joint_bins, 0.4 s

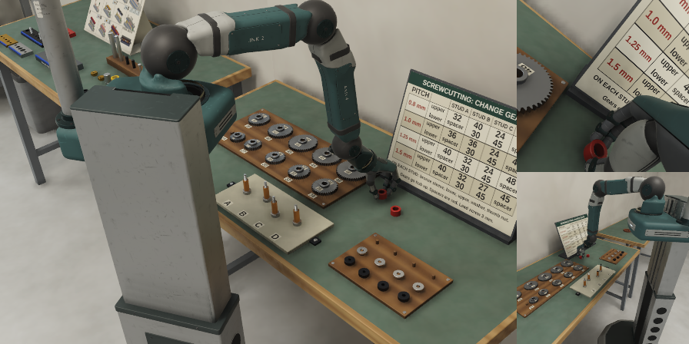R joints 43 88 86 -32 0, 462 -350 15, 1 -1 -100, 74 -68 2, 19, tips 14 29 125, 25 63 126, 7 64 125. Torso joints 980. Base. Camera -1077 -696 1173, 75 35 -56, 36 -93 -9

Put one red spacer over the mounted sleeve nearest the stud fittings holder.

126 107 186 91 129 11 129 130 127 127 126 128 127 127 128 128 128 128 128
